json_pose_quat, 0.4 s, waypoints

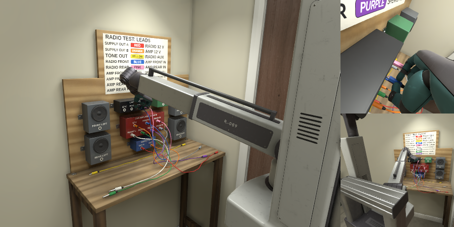R 814 170 1148, 26 5 -96, 18 -98 0, 0, tips 19 38 104, 19 57 103, 7 32 69, -8 29 63, -17 31 56. Base. Camera -273 644 1419, 83 -50 -24, -51 -86 2
{"arm": {"position": [0.814, 0.170, 1.148], "rotation": [0.014, -0.987, -0.090, -0.134], "gripper": 0.000, "thumb": [0.019, 0.038, 0.104], "index": [0.019, 0.057, 0.103], "middle": [0.007, 0.032, 0.069], "ring": [-0.008, 0.029, 0.063], "little": [-0.017, 0.031, 0.056]}, "base": [0.000, 0.000, 0.000]}

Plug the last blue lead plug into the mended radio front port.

{"arm": {"position": [0.816, 0.170, 1.149], "rotation": [0.021, -0.972, -0.089, -0.217], "thumb": [0.022, 0.064, 0.081], "index": [0.025, 0.036, 0.085], "middle": [0.007, 0.032, 0.070], "little": [-0.016, 0.031, 0.056]}}
